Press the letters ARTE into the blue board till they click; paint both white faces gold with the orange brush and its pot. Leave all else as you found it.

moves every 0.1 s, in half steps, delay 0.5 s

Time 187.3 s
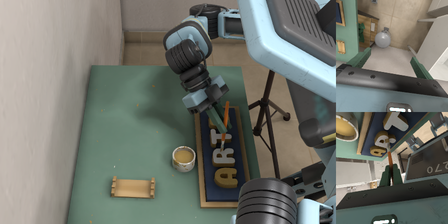C547 R542723435552569449570500572009e532711534 L532675314500600500503500400110e604645303

R500502502
R488502490
R482502484
R480502482
R480502482
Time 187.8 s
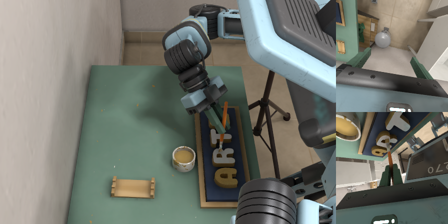C547 R541723435552569449570501572009e532711534 L532675314500600500503500400110e604645303

R484502484
R496502496
R510502508
R516502516
R518502518
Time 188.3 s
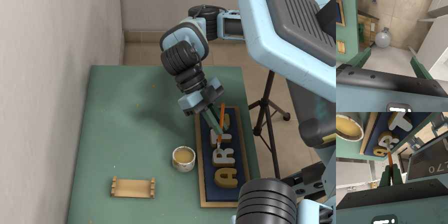C547 R538723433552569450569500572009e530711530 L532675314500600500503500400110e604645303

R518502518
R516502514
R504502502
R492502490
R484502484
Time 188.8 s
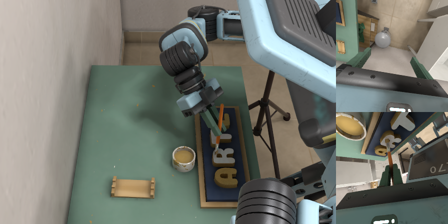C547 R539723434552569449570501572009e531711532 L532675314500600500503500400110e604645303

R480502482
R480502482
R484502484
R496502496
R510500508
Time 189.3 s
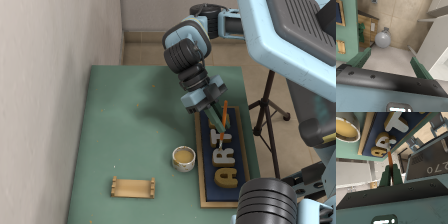C547 R540723435552569450570500572009e531711533 L532675314500600500503500400110e604645303

R516500516
R516502518
R516502518
R514502514
R502502502
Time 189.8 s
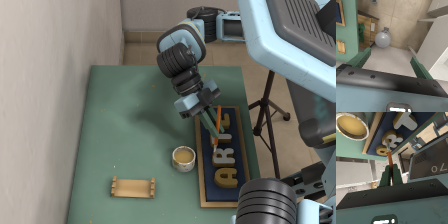C547 R537723432552569449570500572009e530711530 L532676314500600500503500400110e604645303

R488502488
R479502477
R479502477
R486502486
hold
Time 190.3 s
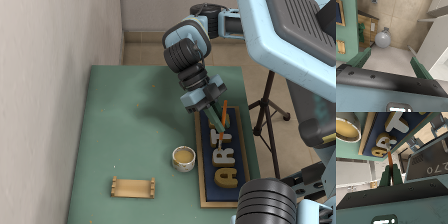C547 R541723436551569449570501572009e533711535 L532675314500600500503500400110e604645303

hold
hold
R494494500
R486488498
R468482495
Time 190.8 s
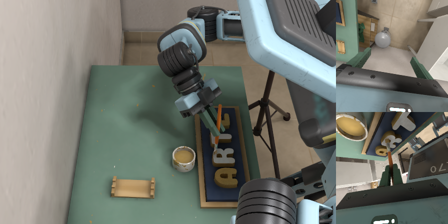C547 R537723433552569450570500572009e530711530 L532675314500600500503500400110e604645303

R450480493
R434484492
R426494490
R438510492
R458522495
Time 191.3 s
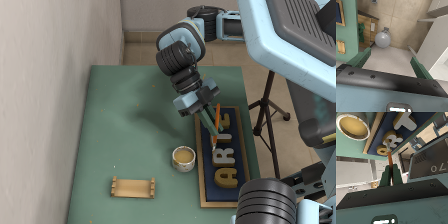C547 R535722432552569449570500572009e529709529 L532675314500600500503500400110e604645303

R478530497
R492534500
R500532500
R502524500
R500512500
